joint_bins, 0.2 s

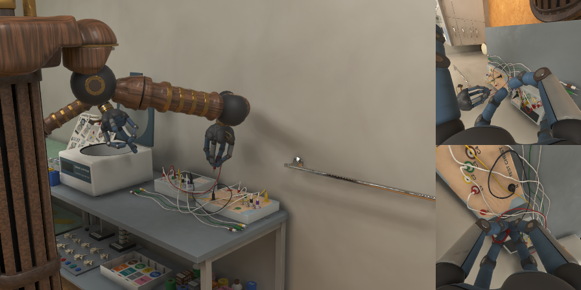R joints 28 76 -90 78 86 -80 -60, 770 -63 192, -4 20 -98, -32 92 21, 5, tips 0 -13 178, 11 0 178, 1 12 178, -13 1 179. L joints 82 46 -80 122 93 -93 -6, 521 224 275, 0 -71 -70, -72 48 -49, 12, tips 0 15 163, 147 0 157, 0 -16 163, -143 0 160. Torso joints 432. Base. Camera -650 -1413 755, 71 66 -24, 68 -73 -1

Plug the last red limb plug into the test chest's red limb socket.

109 137 118 105 118 133 85 0 128 128 128 128 128 128 128 128 128 128 128 128 129 129 129 129 129 127 125 16 128 128 128 128 128 128 128 128 128 128 128 128 127 128 128 128
